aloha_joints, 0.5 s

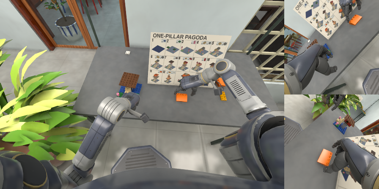R joints 76 54 -84 84 89 -80 -75, 427 -289 51, 0 0 -100, 21 98 0, 57, tips 15 -2 124, 15 95 125, 6 44 74, -10 40 66, -21 39 60. L joints 38 3 -79 121 -4 -85 12, 352 -2 87, 0 0 -100, -88 48 0, 21, tips 15 -22 125, 15 -72 126, 6 -43 74, -10 -40 66, -22 -39 59. Torso joints 539. Base. Camera 99 -10 644, 51 -6 -86, -12 -99 0
[0.671, 0.060, -1.376, 2.115, -0.073, -1.491, 0.202, 0.22, 0.015, -0.022, 0.125, 0.015, -0.072, 0.126, 0.006, -0.043, 0.074, -0.010, -0.040, 0.066, -0.022, -0.039, 0.059, 1.327, 0.940, -1.470, 1.469, 1.551, -1.397, -1.306, 0.59, 0.015, -0.002, 0.124, 0.015, 0.095, 0.125, 0.006, 0.044, 0.074, -0.010, 0.040, 0.066, -0.021, 0.039, 0.060, 0.539, 0.000, 0.000, 0.000]

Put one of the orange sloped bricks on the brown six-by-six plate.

[0.670, 0.062, -1.377, 2.115, -0.072, -1.491, 0.204, 0.22, 0.015, -0.022, 0.125, 0.015, -0.072, 0.126, 0.006, -0.043, 0.074, -0.010, -0.040, 0.066, -0.021, -0.039, 0.060, 1.319, 0.922, -1.478, 1.445, 1.534, -1.384, -1.324, 0.51, 0.015, 0.003, 0.124, 0.015, 0.089, 0.125, 0.006, 0.044, 0.075, -0.010, 0.040, 0.066, -0.021, 0.039, 0.059, 0.539, 0.000, 0.000, 0.000]
